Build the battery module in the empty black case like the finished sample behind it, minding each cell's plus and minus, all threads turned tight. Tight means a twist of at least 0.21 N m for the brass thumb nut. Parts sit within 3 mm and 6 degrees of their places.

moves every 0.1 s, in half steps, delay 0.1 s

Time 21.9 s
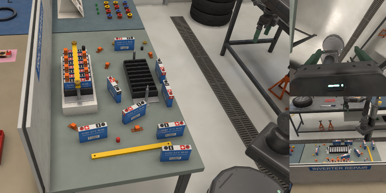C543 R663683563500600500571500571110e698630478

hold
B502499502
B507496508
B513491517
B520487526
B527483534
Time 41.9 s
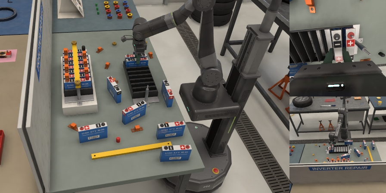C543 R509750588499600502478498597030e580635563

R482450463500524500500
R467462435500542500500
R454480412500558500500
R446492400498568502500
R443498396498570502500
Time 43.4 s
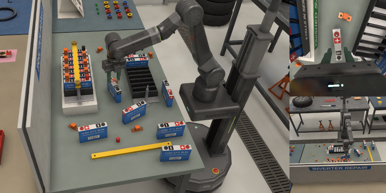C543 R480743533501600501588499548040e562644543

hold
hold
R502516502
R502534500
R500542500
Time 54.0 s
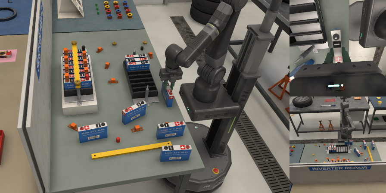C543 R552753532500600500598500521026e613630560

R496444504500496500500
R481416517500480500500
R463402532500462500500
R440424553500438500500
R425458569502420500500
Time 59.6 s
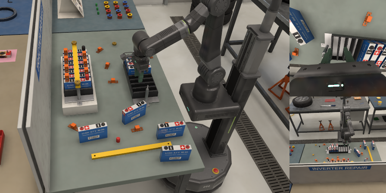C543 R511739532500600502458498591040e589633549

R493500380496480500500
R491502382496482500500
R491504388498482498500
R494514416498486498500
R498522450498492500500
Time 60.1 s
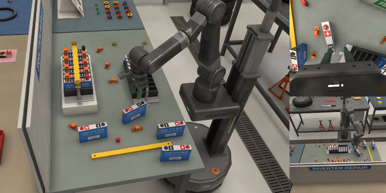C543 R509740500500600501442499582040e582637536

R499516478
hold
R502498502
hold
hold
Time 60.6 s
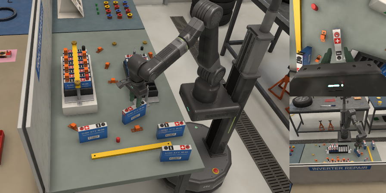C543 R508743493500600500440500580040e579639531

hold
R500498504
hold
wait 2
R502518504
R502536504
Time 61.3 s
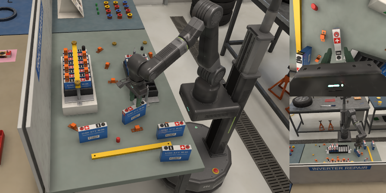C543 R508743493500600500440500580040e579639532

R502542502
R502536502
R502522502
hold
hold
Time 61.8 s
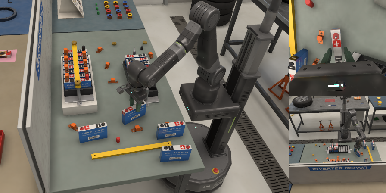C543 R509752493500600500440500580040e576641529

R500498502500498500460
hold
hold
hold
hold
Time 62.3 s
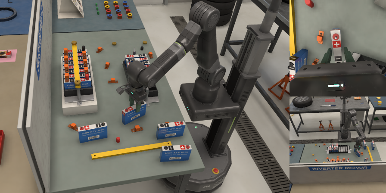C543 R508752493500600500439500579036e576641529

hold
hold
hold
R504476508
R507450518
R510420536498502502500
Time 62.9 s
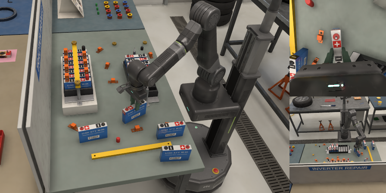C543 R509750494500600501439500579026e577641530

R506406554500506502500
R481426567500514500500
R455458574500524500500
R456490590502530500500
R475502605504530502500
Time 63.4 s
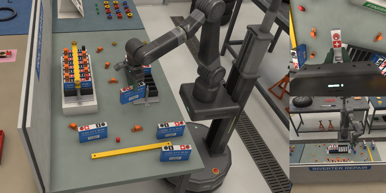C543 R503733510500600500450500587026e583636540

R499498616502526502500
R521486617502522502500
R535478617502520502500
R541480614502516500500
R545492610502514500500
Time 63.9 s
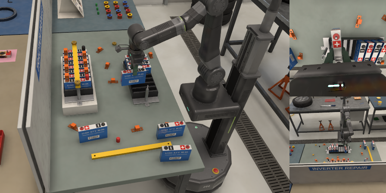C543 R506732541499600502471498596026e588633551

R546508600502512500500
R539520574
R530526547500502500500
R517516521
hold
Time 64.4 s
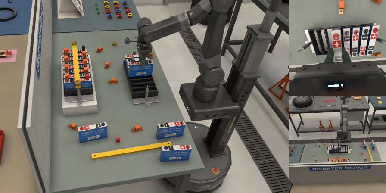C543 R516737562500600503478497597026e596632557

R502496500
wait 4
R502496498
hold
hold
hold
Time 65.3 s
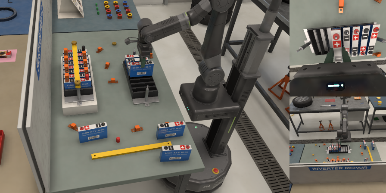C543 R516737562499600503477497597026e596632557

R502504500
R502512500
R502520500
R500524500
R502526500
